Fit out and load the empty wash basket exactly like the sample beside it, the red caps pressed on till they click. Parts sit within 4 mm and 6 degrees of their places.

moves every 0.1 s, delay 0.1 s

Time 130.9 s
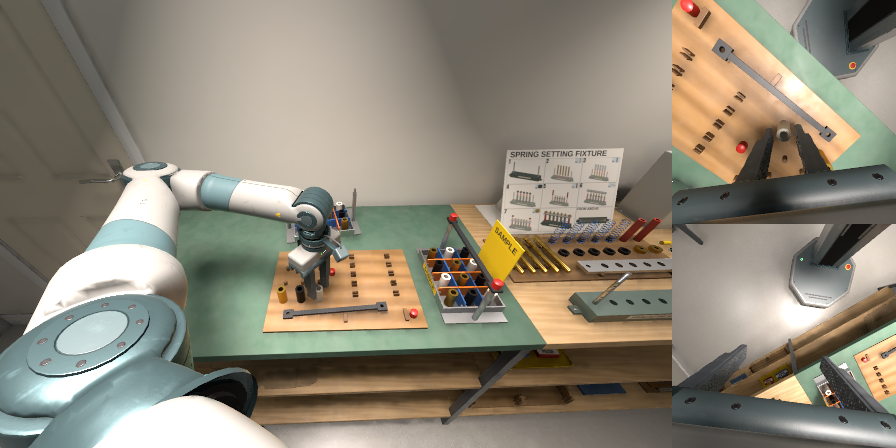C539 R610568269500600500420500560128e648516195 L485636354500600500437500423038e401564366 E537539

L500499499500500500477
hold
L500500499
hold
L500499499
L500496499500500500490
L500490499
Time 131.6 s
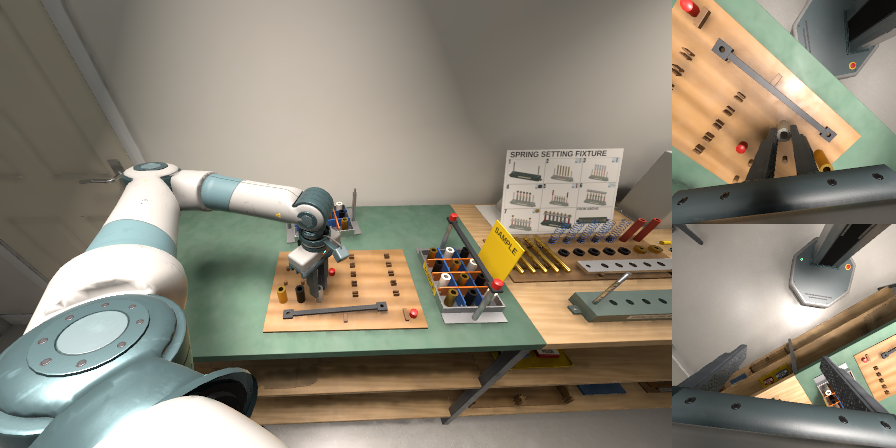C539 R610568269500600500420500560128e648516195 L485636354499600500437500423023e402564366 E537539

L499479499
L499468501
L501461513
L503460527
L504468544e504486503
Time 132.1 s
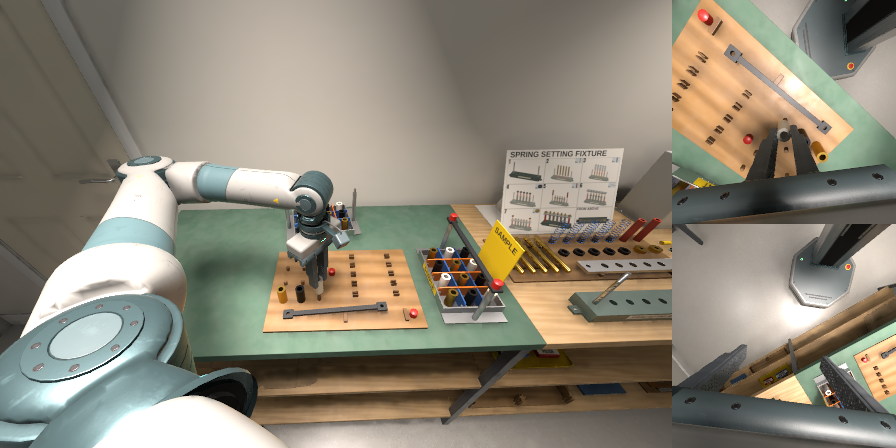C539 R610568269500600500420500560128e648516195 L485626356500600500437500423023e401561366 E537539

L505477555e506489504
L505487562e509493505
L506492565
L506495566
L506497566
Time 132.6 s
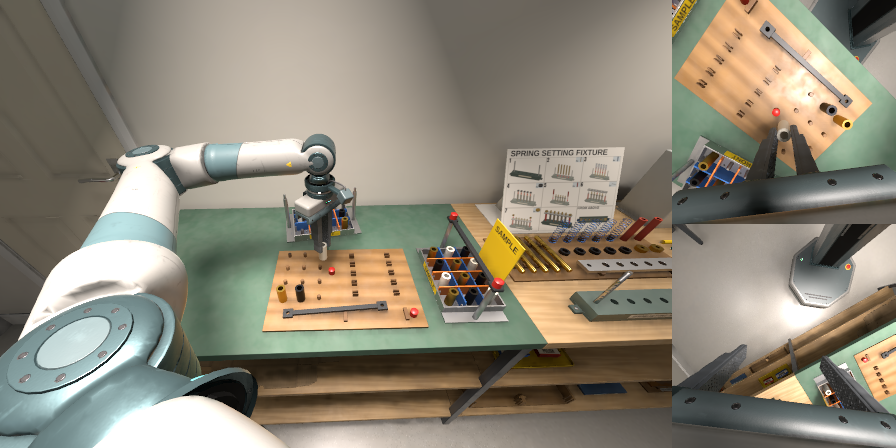C539 R610567269500600500420500560128e648516195 L488617379499600499437499423023e403556368 E537539

L505499566
L506500566
L506501567
L506502566
L505504561
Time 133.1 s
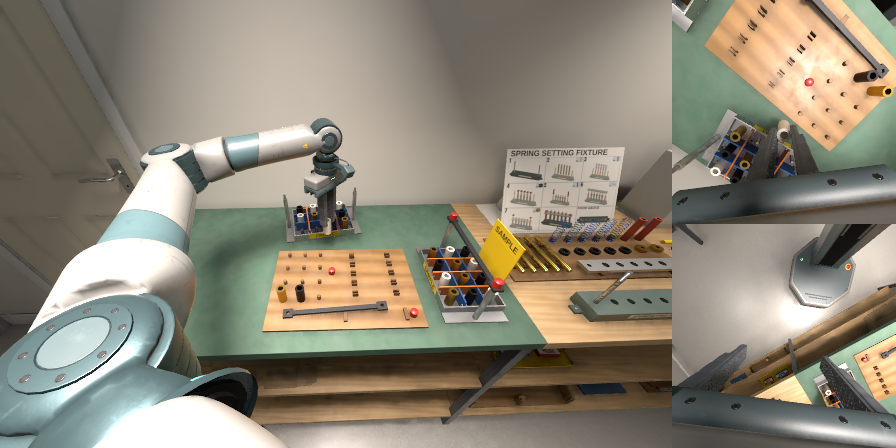C539 R610567269500600500420500560128e648516194 L490617406500600498437499423023e412557371 E537539

L504506553
L503507540
L502508527
L501506514
hold
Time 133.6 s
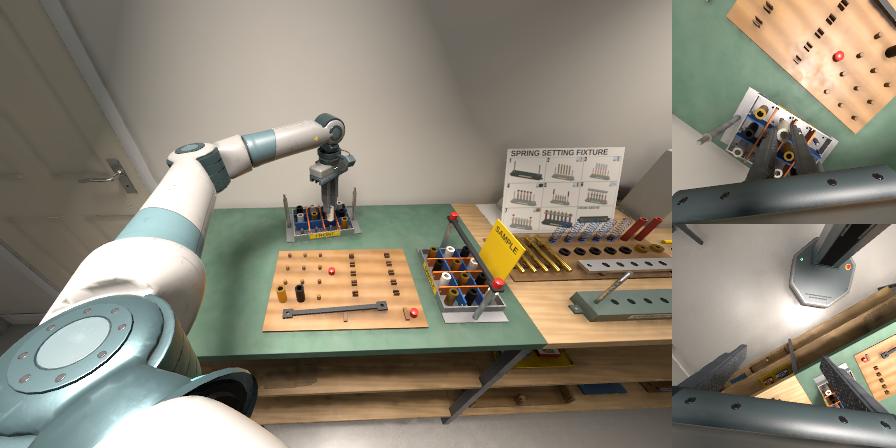C539 R610567269500600500420500560128e648516194 L492620424500600499437499423023e422558375 E537539

hold
hold
hold
L500504499e502499500
L501510499
L500518499
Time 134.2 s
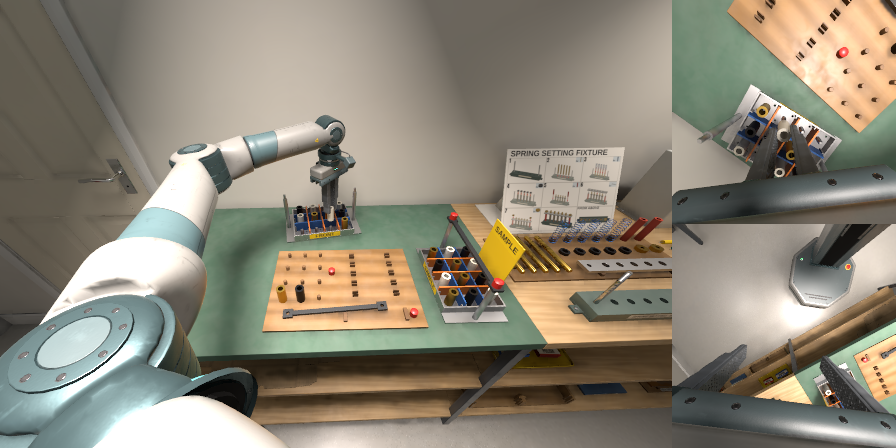C539 R610568269500600500420500560128e648516194 L492622426499600500437500423023e423559375 E537539

L500523499
L500523499
L500520499
L500518498
L500516498
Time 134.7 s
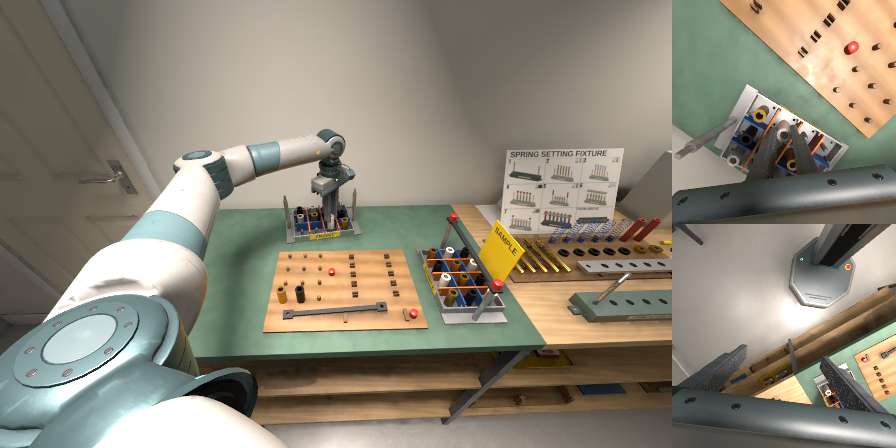C539 R610568269500600500420500560128e648516194 L492631426499600500437499423023e424562375 E537539

L499513499
L499510499
hold
L500502499
hold
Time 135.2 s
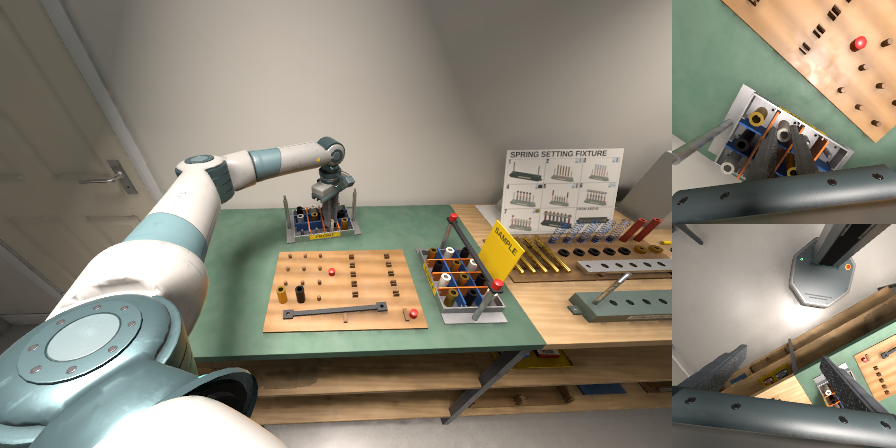C539 R610568269500600500420500560128e648516194 L492636426499600500437500423023e424564375 E537539

hold
L500500499500500500510
L500499499
L500495499
L499488498
L498477493
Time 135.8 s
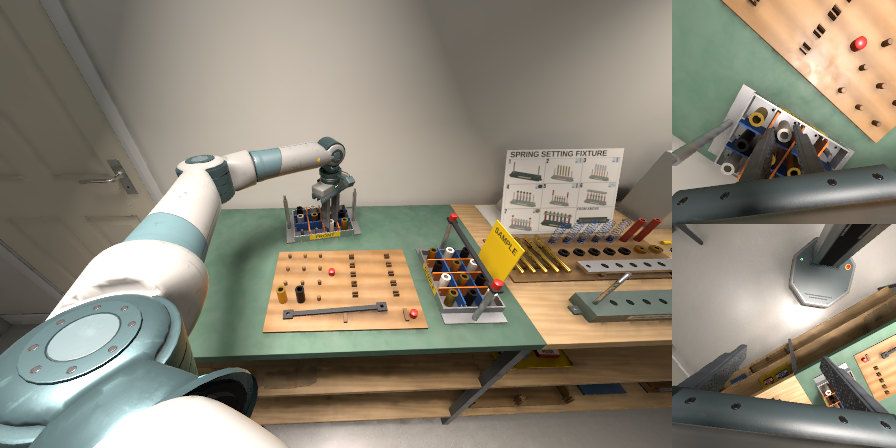C539 R610568269500600500420500560128e648516194 L492636426499600500437499423033e424564375 E537539

L496468484500500500505
L491468467
L486473451
L482483438
L481491431
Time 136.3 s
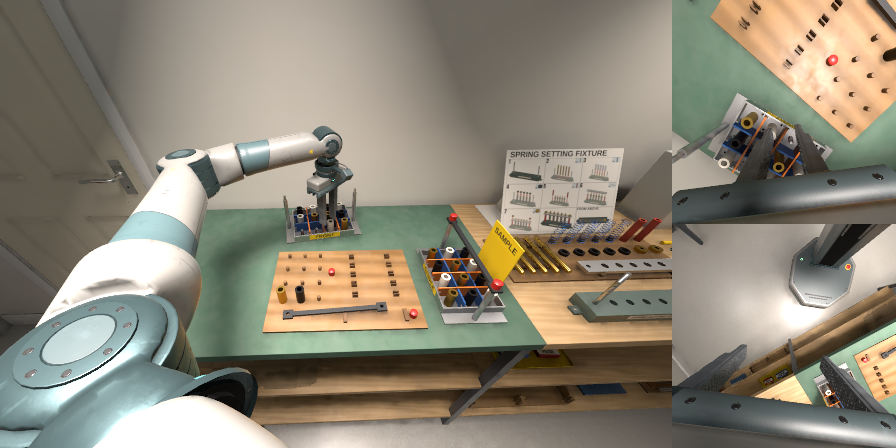C539 R610568269500600500420500560128e648516194 L489625415499600500437500423038e417560373 E537539

L480498429
L481501428
L481503428e465496483
L481504427
L480505427
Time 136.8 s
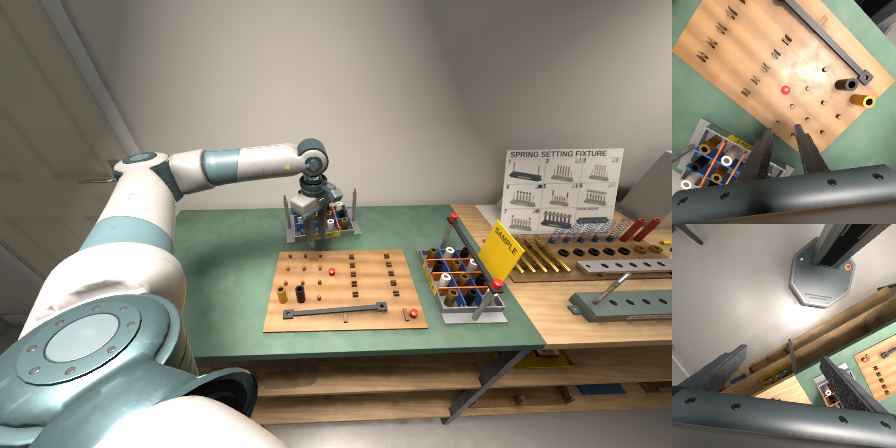C539 R610568269500600500420500560128e648516194 L482624387499600501437500423038e401559366 E537539

L480505428499500500500
L481506432
L483505438
L487504452
L491503465
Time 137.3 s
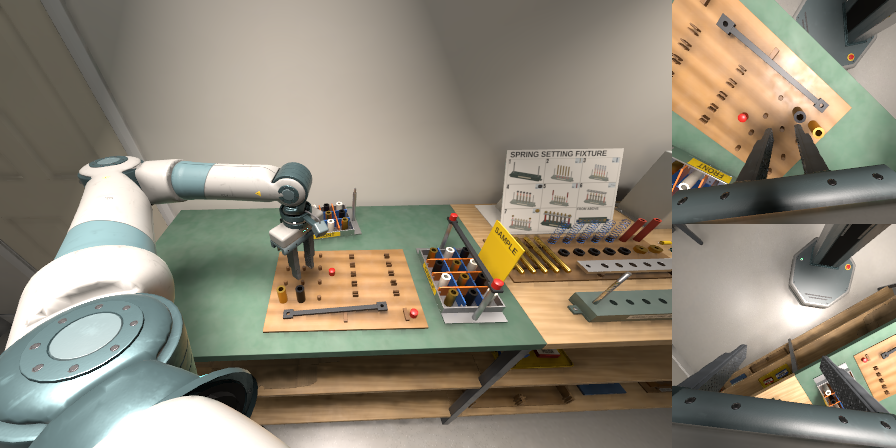C539 R610568269500600500420500560128e648516195 L474627358500600501437501423038e389558359 E537539

L495501480
hold
hold
hold
hold
L500503498
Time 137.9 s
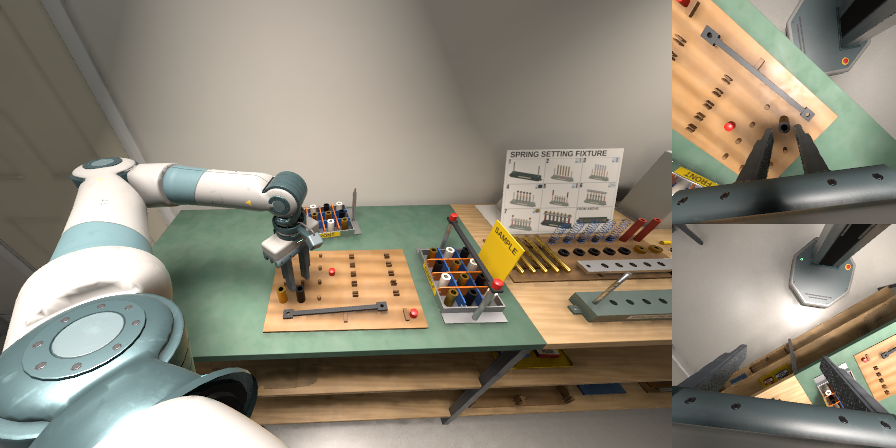C539 R610568269500600500420500560128e648516195 L473627354499600500437500423038e388558358 E537539

L500508498
L500514498
L500519499
L500518499
L500515498
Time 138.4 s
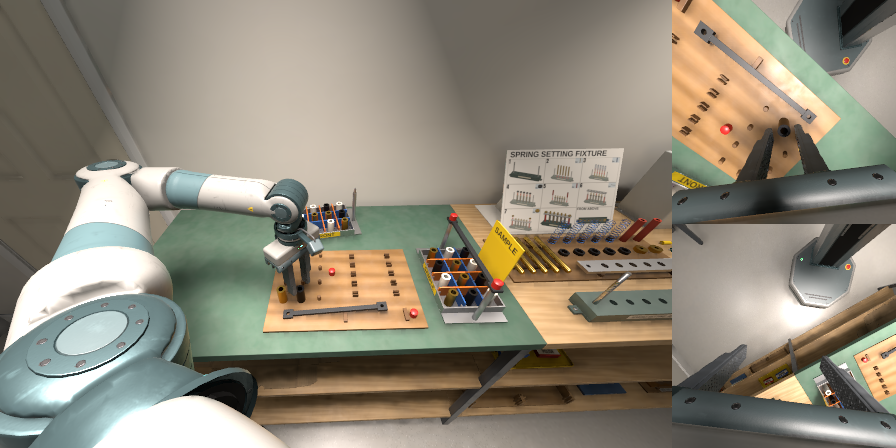C539 R610568269500600500420500560128e648516195 L473632353499600500437500423038e388560358 E537539

L499510499
L500506499
hold
hold
hold
